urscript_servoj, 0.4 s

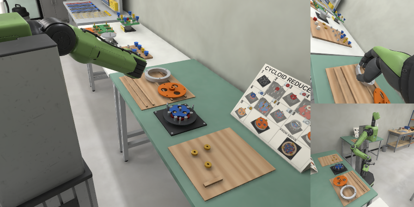R joints -3 58 91 -70 73, 449 -632 981, 7 -38 -92, 45 -81 37, 30, tips 15 24 125, 24 69 125, 7 69 125, -10 40 66. Torso joints 790. Base. Camera -672 6 1570, 66 -50 -56, -59 -80 2
servoj([-0.0462, 1.0107, 1.5824, -1.2229, 1.2728])
rq_move(175)
set_thumb([0.015, 0.024, 0.125])
set_index([0.024, 0.069, 0.125])
set_middle([0.007, 0.069, 0.125])
set_ring([-0.010, 0.040, 0.066])
set_torso([0.790])
set_base([0.000, 0.000, 0.0000])

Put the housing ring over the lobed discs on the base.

servoj([-0.1918, 1.1644, 1.4056, -1.0787, 1.5474])
set_thumb([0.015, 0.024, 0.124])
set_middle([0.007, 0.070, 0.125])
set_ring([-0.010, 0.040, 0.065])
set_base([0.000, 0.000, 0.0003])
